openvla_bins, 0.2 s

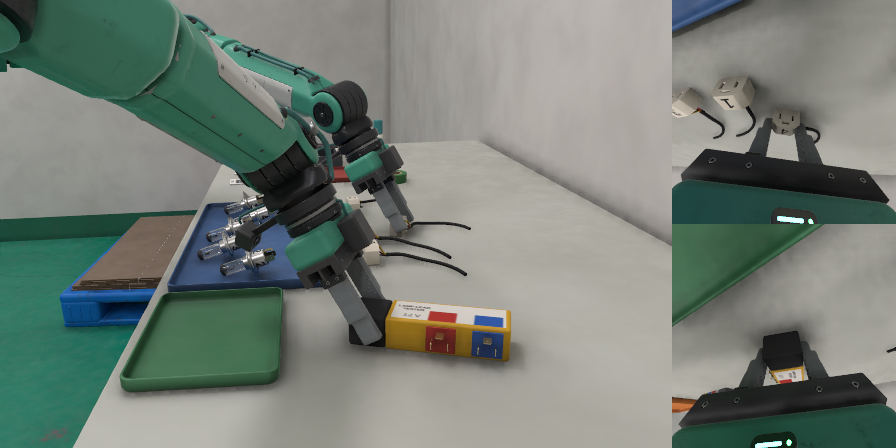R 41 103 644, 50 85 13, 27 -30 92, 48. L 107 -7 971, 49 87 8, 36 -29 89, 34. Camera 1114, -3 -95 -30

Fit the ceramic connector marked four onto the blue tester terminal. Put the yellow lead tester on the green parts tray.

128 113 124 128 128 128 81 128 118 125 128 128 128 49
